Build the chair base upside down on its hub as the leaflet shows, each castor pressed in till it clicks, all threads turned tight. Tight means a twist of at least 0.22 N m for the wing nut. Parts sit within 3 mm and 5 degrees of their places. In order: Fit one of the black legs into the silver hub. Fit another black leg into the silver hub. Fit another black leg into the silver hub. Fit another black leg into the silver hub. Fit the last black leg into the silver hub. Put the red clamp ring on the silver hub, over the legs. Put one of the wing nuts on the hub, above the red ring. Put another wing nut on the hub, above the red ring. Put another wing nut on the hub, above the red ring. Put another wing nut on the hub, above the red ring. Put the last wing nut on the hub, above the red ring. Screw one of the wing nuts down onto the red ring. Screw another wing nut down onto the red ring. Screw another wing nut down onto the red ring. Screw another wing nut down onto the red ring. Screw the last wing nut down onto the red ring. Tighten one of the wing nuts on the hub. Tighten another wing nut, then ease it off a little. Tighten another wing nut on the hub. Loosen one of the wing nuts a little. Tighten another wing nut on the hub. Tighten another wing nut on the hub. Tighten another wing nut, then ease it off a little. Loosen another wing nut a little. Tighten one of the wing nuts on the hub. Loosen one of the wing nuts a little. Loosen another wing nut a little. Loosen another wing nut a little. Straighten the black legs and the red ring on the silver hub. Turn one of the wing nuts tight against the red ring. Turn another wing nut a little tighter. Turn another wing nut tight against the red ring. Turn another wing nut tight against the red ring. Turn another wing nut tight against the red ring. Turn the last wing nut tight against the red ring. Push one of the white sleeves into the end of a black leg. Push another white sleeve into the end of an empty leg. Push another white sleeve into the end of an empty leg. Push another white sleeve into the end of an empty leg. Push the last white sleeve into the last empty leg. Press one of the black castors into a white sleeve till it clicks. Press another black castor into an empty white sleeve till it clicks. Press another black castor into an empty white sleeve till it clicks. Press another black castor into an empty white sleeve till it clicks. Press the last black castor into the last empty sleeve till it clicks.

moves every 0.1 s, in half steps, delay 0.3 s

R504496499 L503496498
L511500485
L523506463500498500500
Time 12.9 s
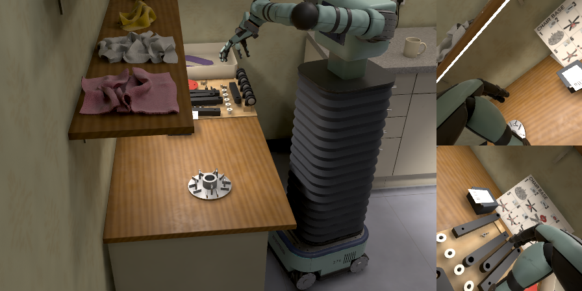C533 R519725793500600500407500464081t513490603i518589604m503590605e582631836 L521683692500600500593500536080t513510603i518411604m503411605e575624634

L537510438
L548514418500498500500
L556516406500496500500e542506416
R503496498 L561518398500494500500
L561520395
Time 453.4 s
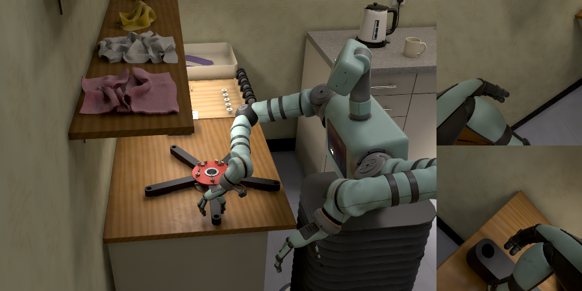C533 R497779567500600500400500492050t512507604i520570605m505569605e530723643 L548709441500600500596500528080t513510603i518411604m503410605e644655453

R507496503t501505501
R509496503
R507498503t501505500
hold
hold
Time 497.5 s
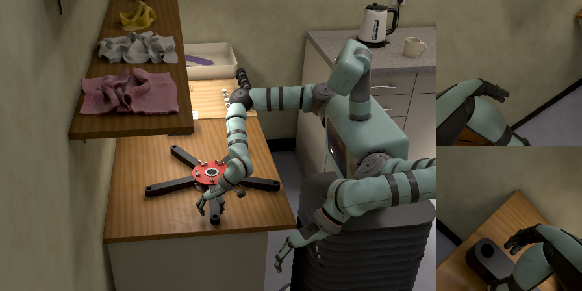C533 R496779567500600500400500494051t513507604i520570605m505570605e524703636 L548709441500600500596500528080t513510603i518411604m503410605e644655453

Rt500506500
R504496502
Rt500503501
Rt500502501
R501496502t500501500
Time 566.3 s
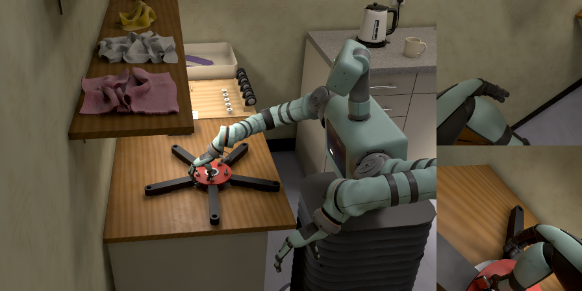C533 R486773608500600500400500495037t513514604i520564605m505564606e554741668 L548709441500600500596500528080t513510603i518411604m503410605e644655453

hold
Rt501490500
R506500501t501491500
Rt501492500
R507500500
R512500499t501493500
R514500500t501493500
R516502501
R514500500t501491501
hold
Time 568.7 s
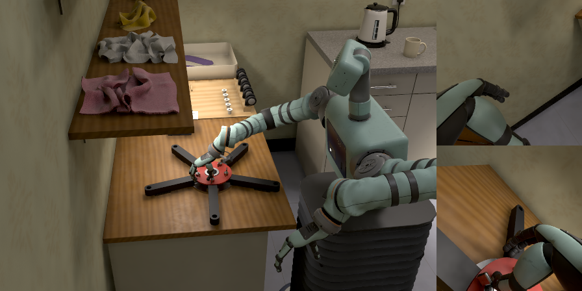C533 R487773608500600500400500495035t513517602i520564605m505564605e554741668 L548709441500600500596500528080t513510603i518411604m503410605e644655453

R507492500
R504482499t502489501
R504474499
R510470500t500493500
R520476501t500497500
R528486502t499501500
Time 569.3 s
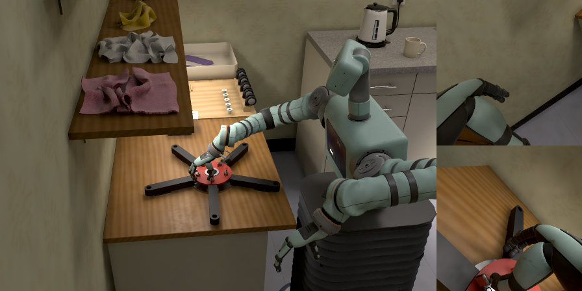C533 R486771608500600500400500495039t515513603i520564605m505564605e554741668 L548709441500600500596500528080t513510603i518411604m503410605e644655453

R536492502t498506501
R540496502t498507501
R538500503
R531502503t500503500
R518504502
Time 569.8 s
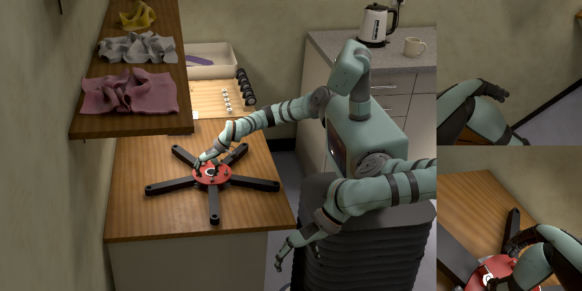C533 R493766608499600500400499495043t513509604i520564605m505564605e555739671 L548709441500600500596500528080t513510603i518411604m503410605e644655453

R510504500
R504510499
R503518501
R501518502
R501516502
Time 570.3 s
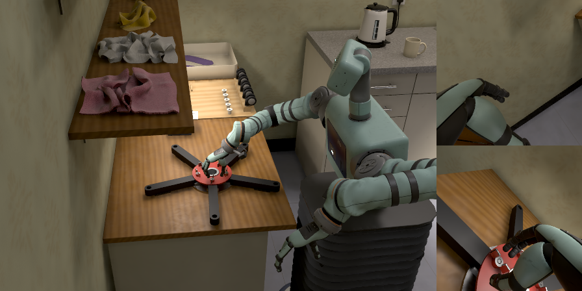C533 R499768608500600500400500495037t513515605i520564605m505564605e558740673 L548709441500600500596500528080t513510603i518411604m503410605e644655453

R501512502
R503506501
R501502502
hold
hold
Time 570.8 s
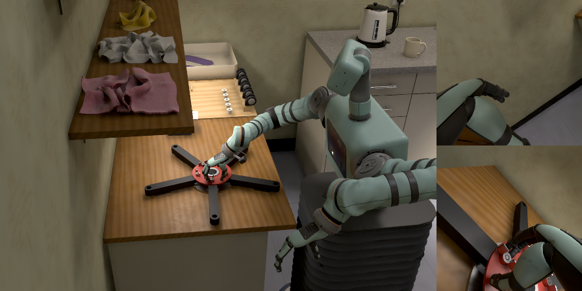C533 R499773608500600500400500495037t513515605i520564605m505564605e560742673 L548709441500600500596500528080t513510603i518411604m503410605e644655453

R503502501
R506502501
hold
R506502501t500499500m500499500
Rt500498500
R506502501
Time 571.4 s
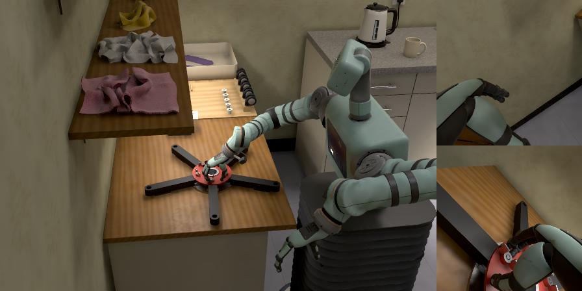C533 R499773608500600500400500495037t512515604i520564605m505565605e560742673 L548709441500600500596500528080t513510603i518411604m503410605e644655453

hold
Rt501497500
Rm501498500
Rt501497501
R504500502m500497500
Rm500497500
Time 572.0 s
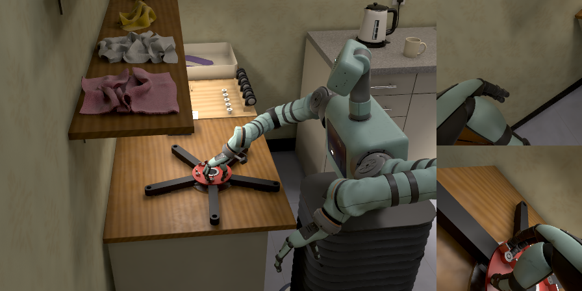C533 R500773608499600500400499495038t513515604i520564605m505565605e561743673 L548709441500600500596500528080t513510603i518411604m503410605e644655453

R506502501t500498500
Ri500499500
hold
Rm500496499
Rt499498500
hold
Rm500495499
R506502501t499499500i500498500
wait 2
R507502503
R508502502m500494499
hold
Rm499493499
Ri499497500
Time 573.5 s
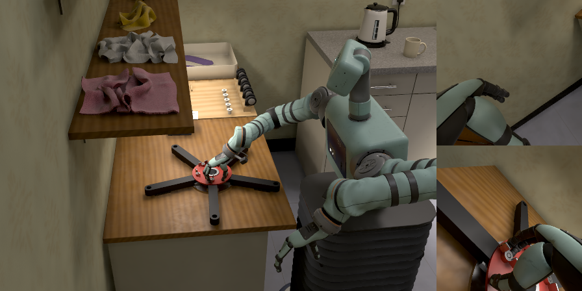C533 R500773608500600500400500495038t513514604i520565605m506566605e561743673 L548709441500600500596500528080t513510603i518411604m503410605e644655453

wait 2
Rm500492499
R507502503t499498501i500496500
Rm501492499
Rm501491498
Ri499496499
hold
R508502502i499495499
Rt499499500m500490498
R510502500
hold
Rt499498499m500489497
hold
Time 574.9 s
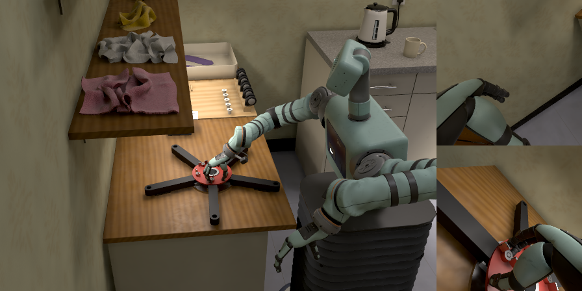C533 R500773608500600500400500495038t513515605i520565605m506566606e561742673 L548709441500600500596500528080t513510603i518411604m503410605e644655453

Ri499494499
hold
R511502502t500501500i499496499m500493498
Rt501506500m500495499
Rt501510499i499494499m500493499
R510500500t501512498i499492499
hold
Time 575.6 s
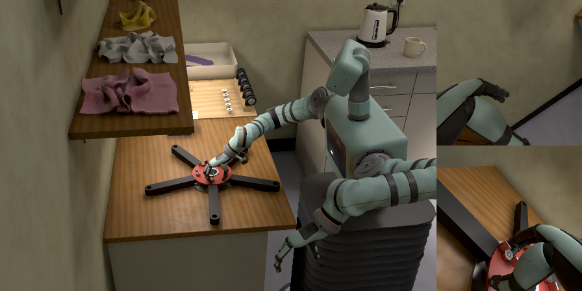C533 R501773608499600500400499495040t512514604i520566605m506567605e561743674 L548709441500600500596500528080t513510603i518411604m503410605e644655453

Rt500493501i499497500m500496500
Rm500495500
Ri499496500
R508502502i499494500m500493499
Ri499493500m500492499
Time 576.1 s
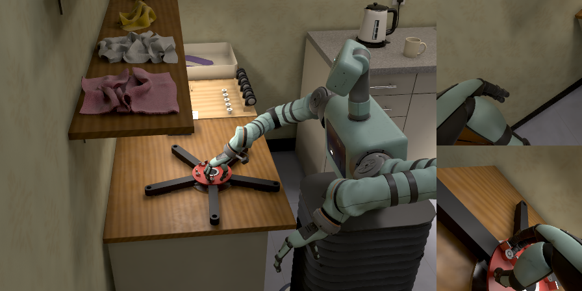C533 R501773608499600500400499495035t513521603i520567605m505568606e562743674 L548709441500600500596500528080t513510603i518411604m503410605e644655453

Ri499492500m500490499
Ri499491499
Ri499491499m500489498
Ri499490499m500488498
R510502500m500488498
R511502502i498490498m500487497
Ri498489498
Rm500486497
Ri498489498m500486497
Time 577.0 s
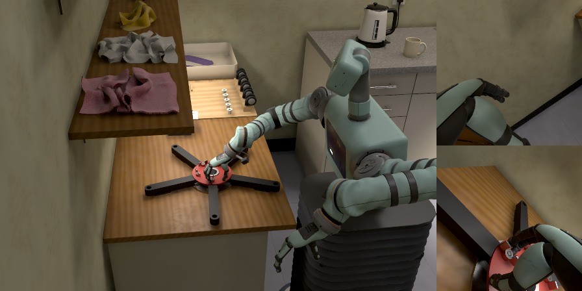C533 R501773608499600500400499495040t513515604i521567606m505568606e562743674 L548709441500600500596500528080t513510603i518411604m503410605e644655453

hold
Rt500501500m500486497
R503502501
R497502499m500486497
R496500501i499491499
R496500501
